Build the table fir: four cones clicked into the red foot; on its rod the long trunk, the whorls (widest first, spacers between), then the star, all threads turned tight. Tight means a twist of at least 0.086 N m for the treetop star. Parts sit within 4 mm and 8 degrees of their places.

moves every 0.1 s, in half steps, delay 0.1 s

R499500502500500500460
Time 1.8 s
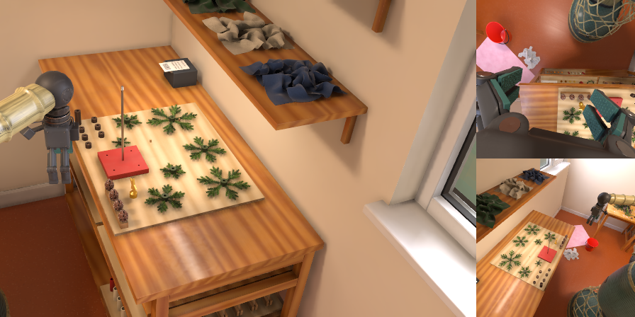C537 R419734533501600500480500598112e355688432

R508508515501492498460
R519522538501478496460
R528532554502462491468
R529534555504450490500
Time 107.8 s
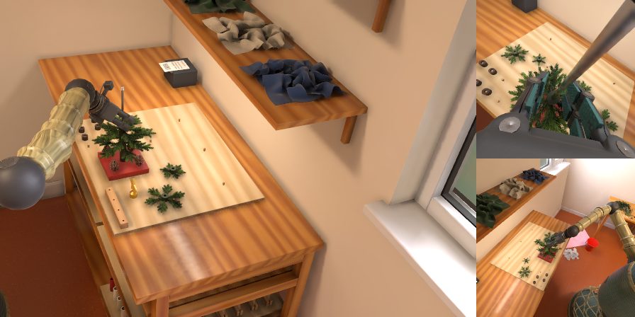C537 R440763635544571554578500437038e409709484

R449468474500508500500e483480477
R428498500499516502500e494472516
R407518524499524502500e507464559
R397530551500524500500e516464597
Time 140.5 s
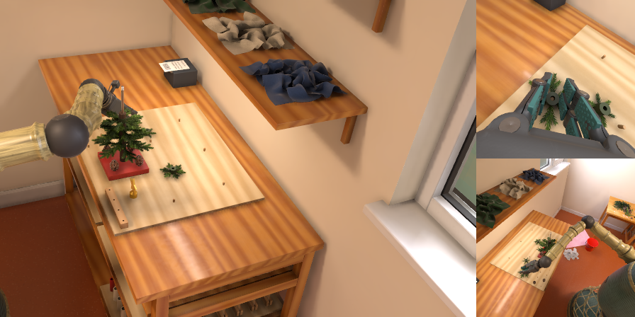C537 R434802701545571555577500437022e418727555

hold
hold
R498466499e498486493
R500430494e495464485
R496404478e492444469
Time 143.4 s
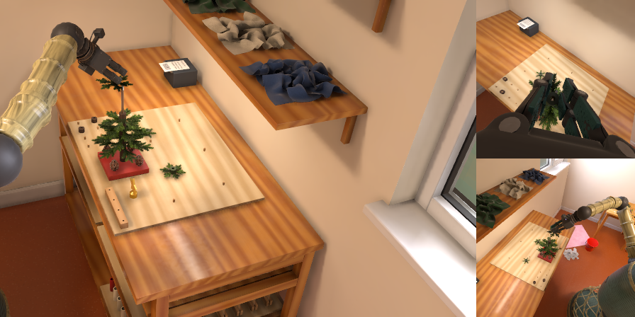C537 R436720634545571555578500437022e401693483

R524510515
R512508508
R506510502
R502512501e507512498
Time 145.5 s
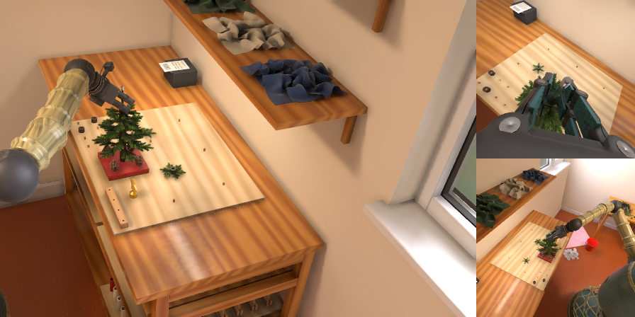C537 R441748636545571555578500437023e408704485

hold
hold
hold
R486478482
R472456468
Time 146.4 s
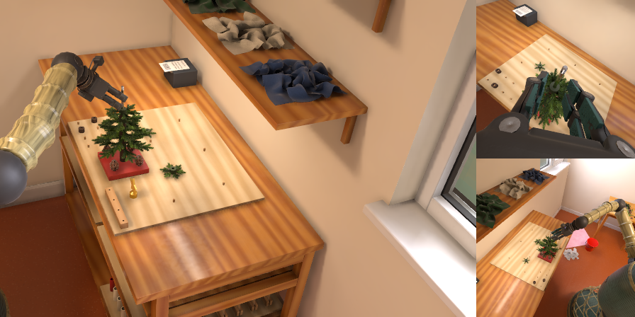C537 R434740630546570554576500435038e403700478

R411538526500524500500e504464559
R408546550497522500500e513460591
R419554568499516502500e518470612
R431562578500512500500e523486622
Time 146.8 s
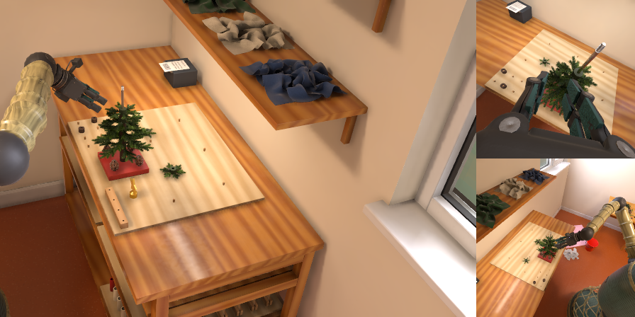C537 R417747634554570546565500424038e404693490

R450570578500510500500e526502624
R463580579499508502500e525514623
R471584578499506502500e522526620
R475586580500506500500e519534618
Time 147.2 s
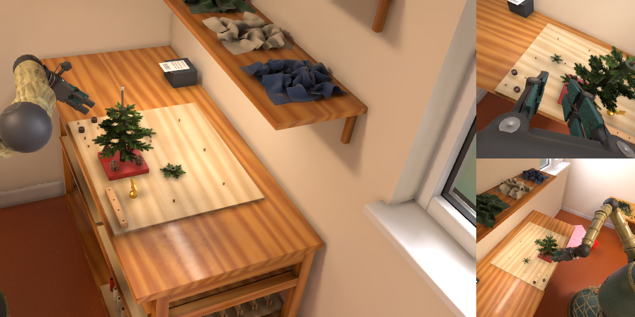C537 R405763651558571541558500419038e409692517

R477584578500506500500e515540620
R475584580500506500500e510544618
R477584578500506500500e504546613
R476584570501504498500e501550602
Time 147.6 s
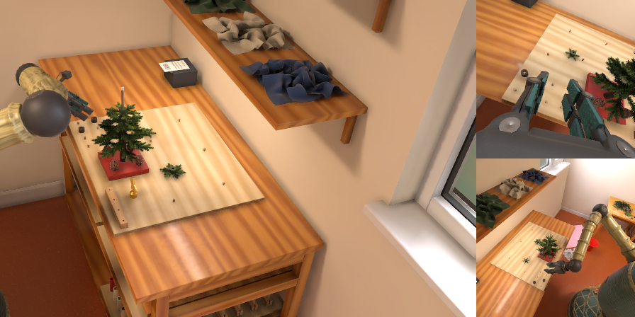C537 R400781668559571538554500416038e412701543

R482574548501502498500e502548574
R492558525500502500500e504538544
R498530509
R499510502
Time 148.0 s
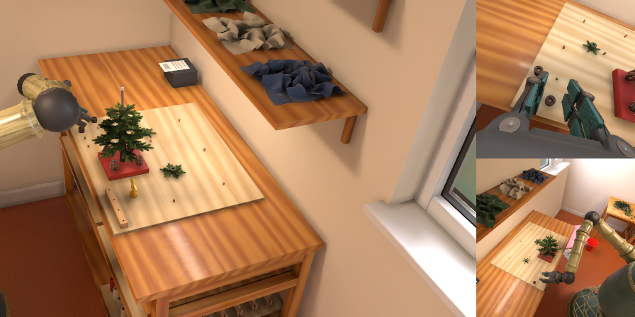C537 R396797679561571536551500414038e412710560

hold
hold
R500500500
R501504498
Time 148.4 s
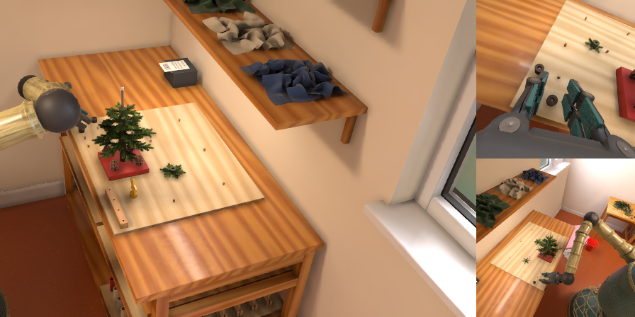C537 R396799680561571536551500414038e412711561

R501508498
R501510498
R501512498
R501512498
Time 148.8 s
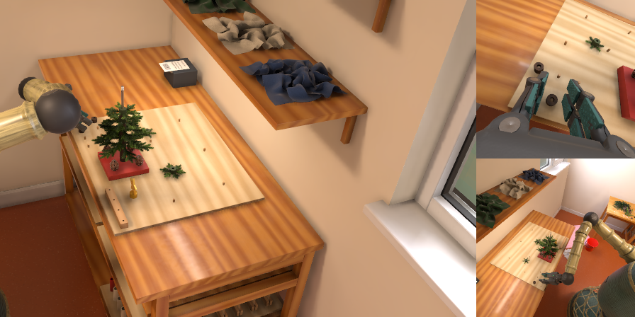C537 R396800679561571536551500414038e412712561

R500512500
R498510499e504510498
R498510499e504512498
hold
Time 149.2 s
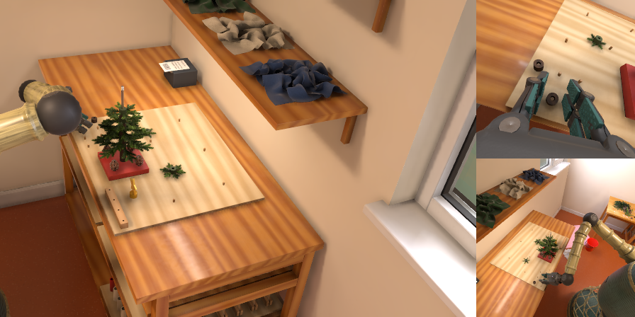C537 R396803679561571536552500414038e413713561

hold
R499500502500500500463
hold
hold
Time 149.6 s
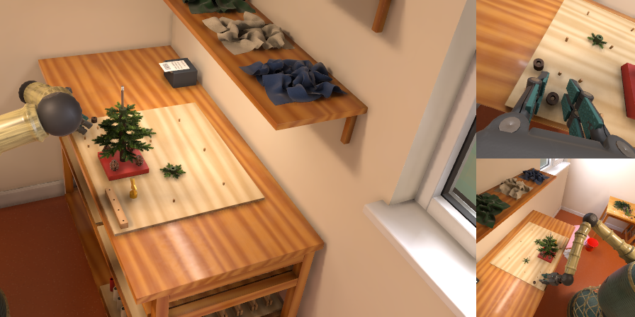C537 R396803679561571536552500414028e413714561

hold
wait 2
R501468498
R505434494e493460475
R517410480e495452451
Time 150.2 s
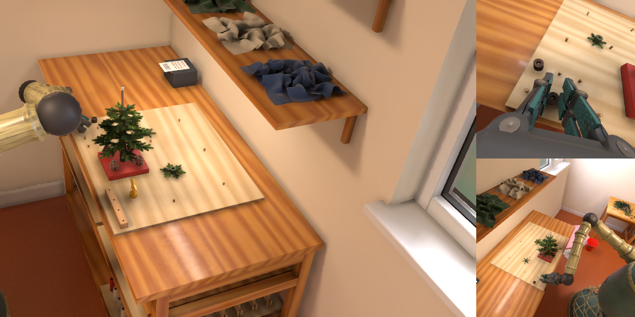C537 R396801679561571536552500414021e412712561

R533404465500502500500e496448432
R545402455500504500500e495448421
R546404450500504500500e493452414
R545404449500504500500e489454416
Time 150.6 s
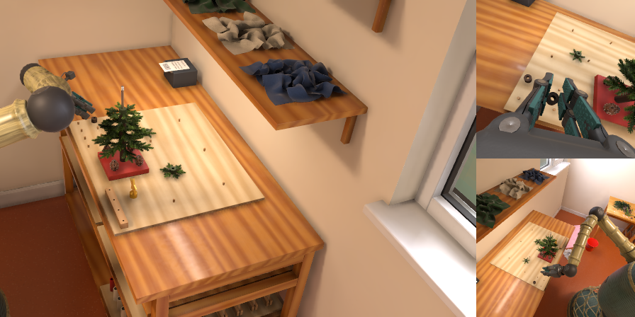C537 R402781672561571536550500414021e411701547

R546406447500504500500e486458419
R545404449499504502500e485462420
R543404448499504502500e482464423
R542406446500504500500e480468426
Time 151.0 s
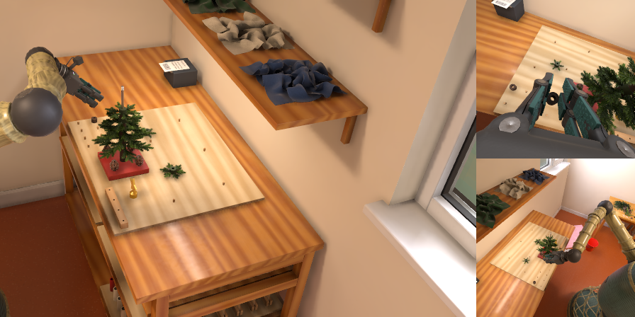C537 R412760661561571534548500412021e409692529

R543406445e478470425
R546408445498504499500e478476428
R547410443e479482433
R549416444500504500500e480486435
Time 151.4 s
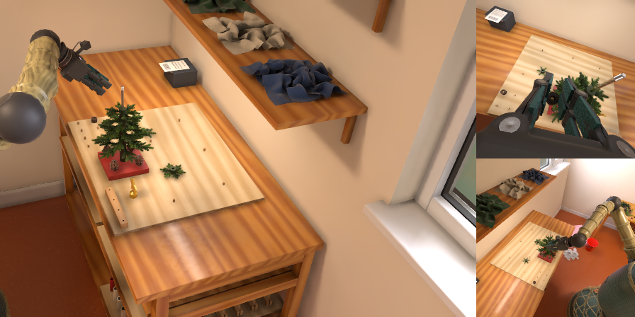C537 R422740649562571533546500411021e404686512

R550422446e481488440
R542440455501502498500e484494454
R531460468e491498468
R516482485
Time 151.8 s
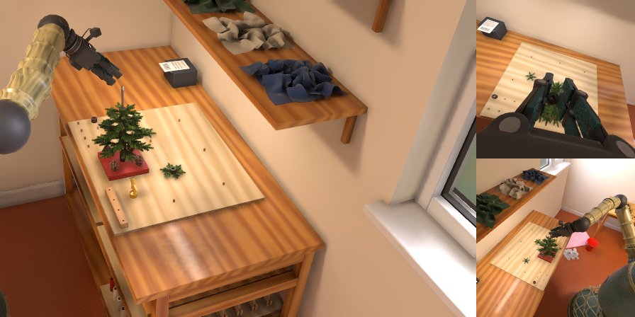C537 R432723637563571532545501411021e400684499

hold
hold
hold
R517502502500502500500
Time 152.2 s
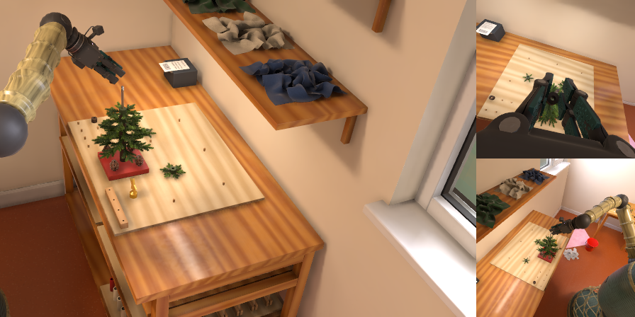C537 R434721636563571532545500410021e400684497

R533504502
R534508503e509512505
R524510503498500499500e510514504
R514510502
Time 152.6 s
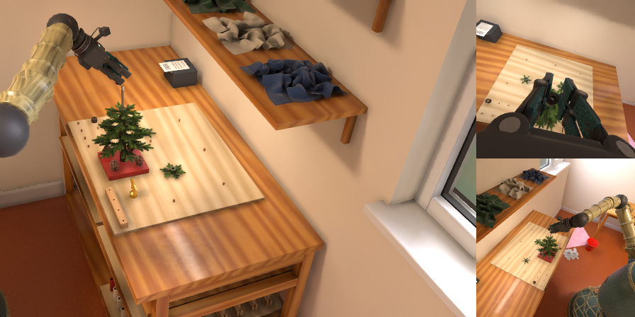C537 R439722636563571531544500410021e401685498

R504508501
R499510502
R499514502
hold
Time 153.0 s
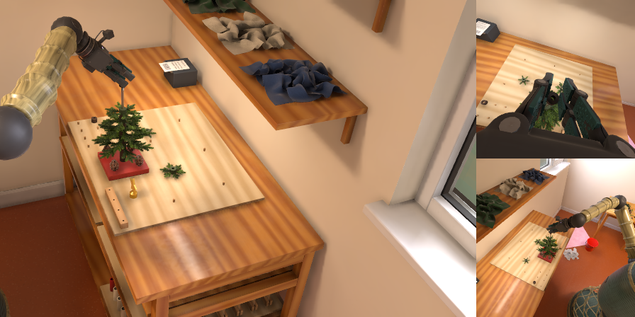C537 R441724636564571531544500410021e402686498

hold
hold
hold
R500500500
R500514500
